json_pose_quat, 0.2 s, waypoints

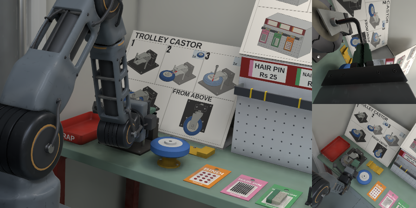R 579 84 936, 98 21 -4, 3 1 100, 6. Camera -504 -614 1342, 81 51 -28, 54 -84 6
{"arm": {"position": [0.579, 0.084, 0.936], "rotation": [0.437, 0.453, 0.559, 0.539], "gripper": 0.006}}

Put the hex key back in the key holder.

{"arm": {"position": [0.579, 0.085, 0.941], "rotation": [0.437, 0.453, 0.559, 0.540], "gripper": 0.000}}
